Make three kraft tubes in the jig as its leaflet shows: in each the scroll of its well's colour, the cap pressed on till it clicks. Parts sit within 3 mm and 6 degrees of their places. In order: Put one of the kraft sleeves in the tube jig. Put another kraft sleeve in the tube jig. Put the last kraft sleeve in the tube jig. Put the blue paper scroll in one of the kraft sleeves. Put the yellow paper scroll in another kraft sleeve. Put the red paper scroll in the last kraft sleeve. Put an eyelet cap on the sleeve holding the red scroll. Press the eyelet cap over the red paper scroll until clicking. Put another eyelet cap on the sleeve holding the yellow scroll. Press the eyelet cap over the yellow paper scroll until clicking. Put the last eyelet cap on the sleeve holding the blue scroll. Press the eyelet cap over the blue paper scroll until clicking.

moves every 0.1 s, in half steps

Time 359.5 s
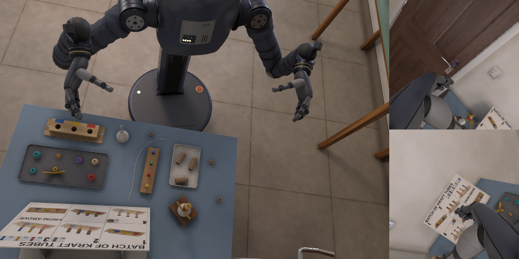C567 R461707351570519431429529436096t515488623i521606624m504606625r487607622l472604602e420764424 L614713366421512440440495579096t515512623i521394624m504394625r487393622l472396602e643781446

hold
R500496500 L500496500
R500488500e500488500 L500488500e500488500
R500478500e502478500 L500478500e498478502
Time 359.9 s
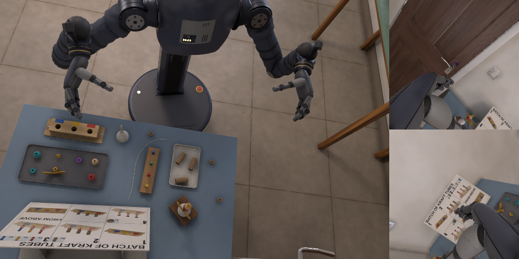C567 R461706351570519431429529436096t515488623i521606624m504606625r487607622l472604602e419763424 L614711365421513440440495580096t515512623i521394624m504394625r487393622l472396602e643780446

R500468500e502468502 L500468500e498468502
R500458502e498458500 L500458502e502460498
R500448500e494448496 L500448500e509450493
R500450500e496450496 L500450500e506452494
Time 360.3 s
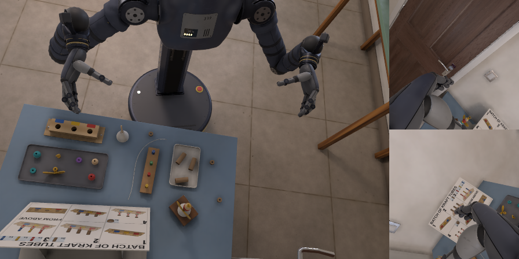C567 R461696351570519431429528436096t515488623i521606624m504606625r487607622l472604602e419754424 L614702366421512440439495579096t515512623i521394624m504394625r487393622l472396602e644771445

R500454500e496452498 L500454500e504454496
R500460500e500460500 L500460500e500460500
R500458500e500460500 L500460500e500460500
R500462500e502462502 L500462500e498462502
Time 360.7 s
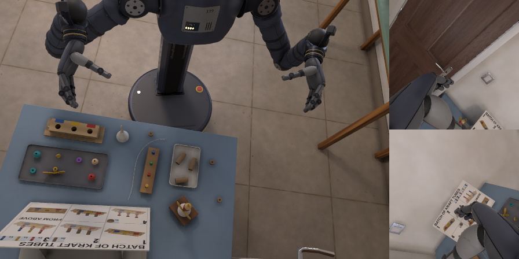C567 R461687351570519431429529436096t515488623i521606624m504606625r487607622l472604602e418744423 L614693366421512440440495580096t515512623i521394624m504394625r487393622l472396602e644762445

R500460500e500460500 L500458500e500460500
R500460500e502462500 L500460500e498460502
R500458500e502458500 L500458500e498458502
R500458500e502458502 L500458502e498458502
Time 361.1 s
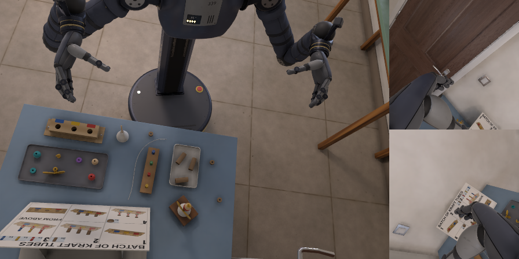C567 R461678351570519431429529436096t515488623i521606624m504606625r487607622l472604602e419736423 L614684365421513440440495579096t515512623i521394624m504394625r487393622l472396602e644753445

R500456502e500458500 L500458502e500458500
R500458502e500458500 L500458500e500460500
R500456500e500456500 L500456500e502456498
R500456500e500456500 L500456500e500456500
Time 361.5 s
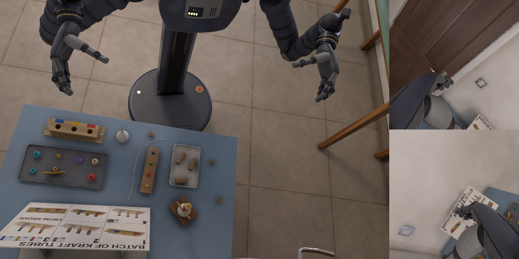C567 R461669351569519431428529436096t515488623i521606624m504606625r487607622l472604602e418727423 L614675366421513440440495579096t515512623i521394624m504394625r487393622l472396602e644744445

R500456500e500456500 L500456500e500456500
R500458500e502460500 L500458500e498458502
R500460500e502460502 L502460500e498460502
R500466500e504466504 L502466500e494464506
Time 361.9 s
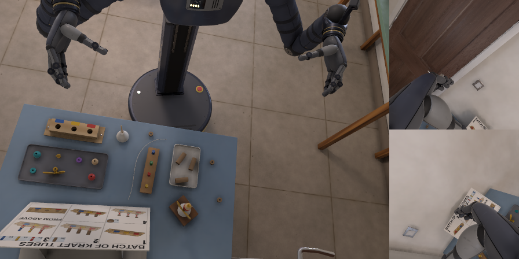C567 R461660351570519431429529436096t515488623i521606624m504606625r487607622l472604602e419718423 L614666366421513440440495579096t515512623i521394624m504394625r487393622l472396602e644735445

R500474500e508476507 L500474500e491472509
R500484500e506486504 L498484500e494484506
L500494500
hold
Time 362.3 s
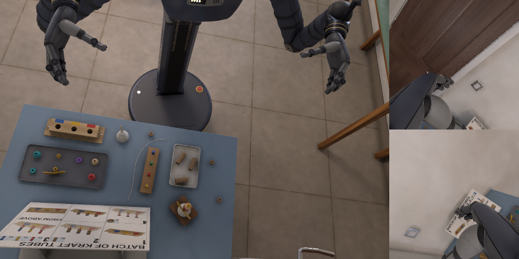C567 R461658351569519431428529436096t515488623i521606624m504606625r487607622l472604602e420714424 L614663366421512440440495580096t515512623i521394624m504394625r487393622l472396602e642731446

hold
L500498500
hold
Rm500499500
Ri498500500m500488501r500494501l500499500
Ri496500500m500457488r500467498l502482507
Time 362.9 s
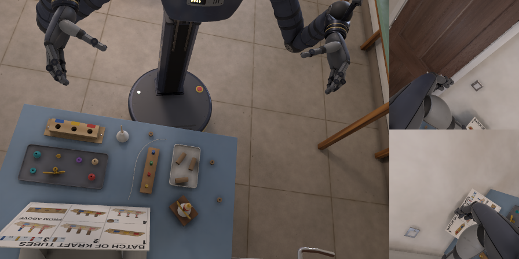C567 R461657351570519431429529436096t515488623i521606624m504603626r487606622l472604602e419714424 L614663366421512440440495579096t515512623i521394624m504394625r487393622l472396602e643731446

Ri495500500m502442464r502438474l505451500
Rm502456454r502444453l507437475
Ri498500500m502480465r503469452l505456455
Rl503483458
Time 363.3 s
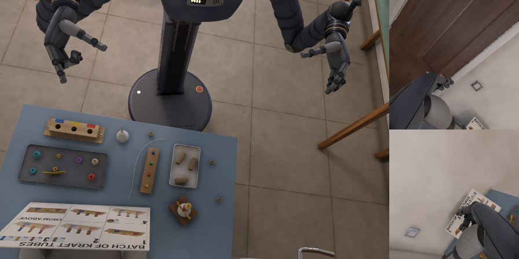C567 R461657351570519431429529436072t515488623i516604624m506546582r490541580l478539582e419714424 L614663366421512440440495580096t515512623i521394624m504394625r487393622l472396602e643731446

Rm500498493l500499479
Rm500499495l501500496
R506494498502496502500t500507501i500493501r500500496l501501498
R517482493506488506500t500512501i500489501
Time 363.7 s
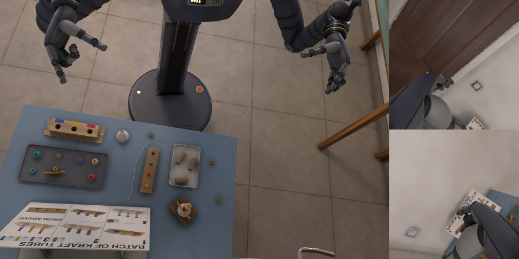C567 R461657351570520432429529435069t515489623i516604624m506543574r490540570l479538562e419713424 L614663366421512440440495579096t515512623i521394624m504394625r487393622l472396602e643731446

R529486488509478511500t500513501i500488501l500501498
R542508481513468517500t500513500i500487500
R554536476515460519500t500513500i500486500
R562560473512452521500t500513500i500487500
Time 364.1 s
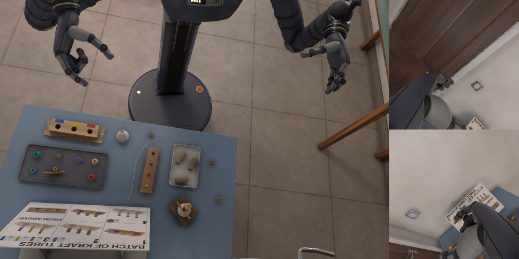C567 R470659348580533450441528424043t515506624i516586625m506543574r490540567l479539560e414704421 L614663366421512440439495579096t515512623i521394624m504394625r487393622l472396602e643731446

R564578471506448521500t500513500i500487500
R564590471502446520500t500511500i500489500
R566596471499446518500t500509500i500495500
R566600471495444516500t500501500i500496500
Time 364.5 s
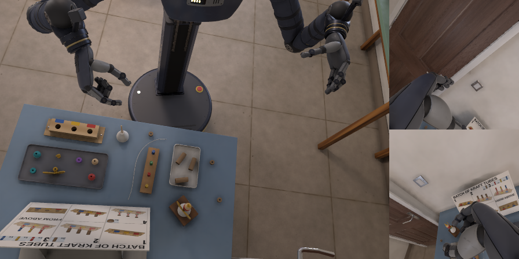C567 R484678343587547485471524407023t515520624i516573625m506543574r490540567l479539560e416707420 L614663366421513440439495579096t515512623i521394624m504394625r487393622l472396602e643731446

R566604473491444515500t500502500i499498500
R566606473487446515500t500502500i500496500r500500499e540540473
R568608473485446513500t501516497i501485497m500500498r500500497l500500498
R568610473483446511500t500504499i500496499m500501500r500500499l501500500
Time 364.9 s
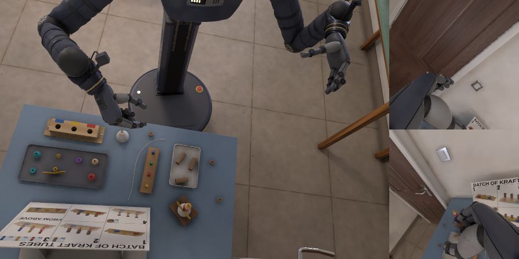C567 R498700338581556516509515402015t515525624i516567625m506543573r490540566l479539559e424714414 L614663366421513440439495579096t515512623i521394624m504394625r487393622l472396602e643731446

R568612475481448511500t499499500i499503500
R568614475479448510500m500500502l500500501
R570616477477448510500t500496501
R570616477475448508500
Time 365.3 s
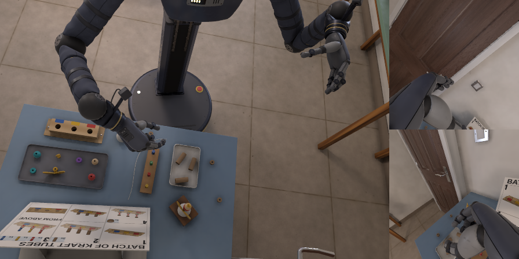C567 R512725334566565536545503411017t515524624i515570625m506543574r490540566l478539559e437721405 L614663366421513440439495579096t515512623i521394624m504394625r487393622l472396602e643731446

R568616477473450508500
R568616477471452508500
R568618479471452508500
R568618481473454506500
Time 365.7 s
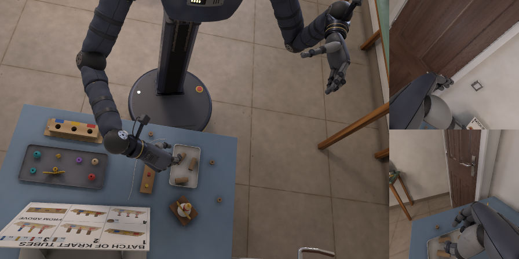C567 R525751329547576544575492434018t515523624i515570625m506543575r490540566l478539560e454725395 L614663366421513440439495579096t515512623i521394624m504394625r487393622l472396602e643731446

R566614481473456506500
R559608482473460506500
R551594486477468506500
R539574489484478505500
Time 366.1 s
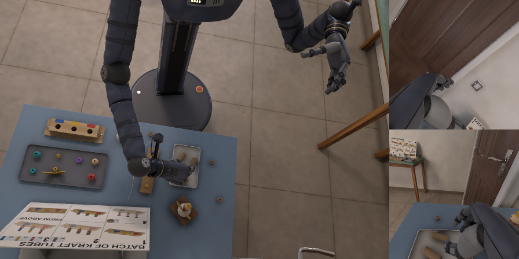C567 R538774325532585542591486461018t515523624i515570625m506543575r490540566l478539560e475722384 L614663365421513440439495579096t515512623i521394624m504394625r487393622l472396602e643731446

R525548492490486503500
R508524497494494502500
R500506498
hold
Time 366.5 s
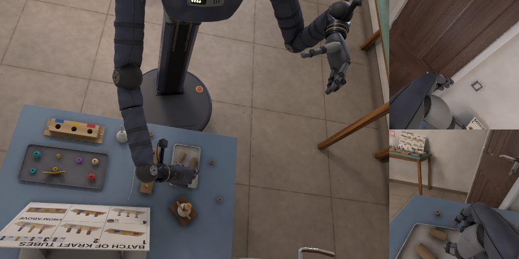C567 R541780324528587540593485468018t515523624i515570625m506543575r490540566l478539560e482718381 L614663365421512440439495579096t515512623i521394624m504394625r487393622l472396602e643731446

hold
hold
R508512503
R514526505
